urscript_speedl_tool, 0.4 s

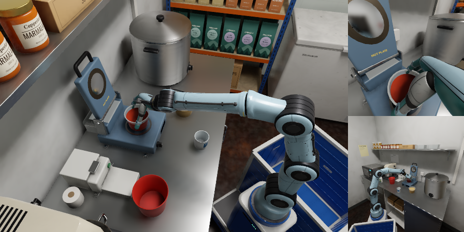R -179 860 740, -50 86 -11, -21 0 98, 106, tips 18 -12 147, 25 110 149, 4 112 149, -15 107 145, -33 105 130. Camera 995, 0 76 65, 100 0 0

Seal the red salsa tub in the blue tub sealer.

speedl(in_tool([-0.006, 0.001, 0.013, 0.00, 0.00, 0.00]), a=5)
rq_move(52)
set_thumb([-0.002, -0.014, 0.000])
set_index([0.000, 0.004, 0.002])
set_middle([0.000, 0.006, 0.001])
set_ring([0.000, 0.000, 0.000])
set_little([0.000, 0.000, 0.000])
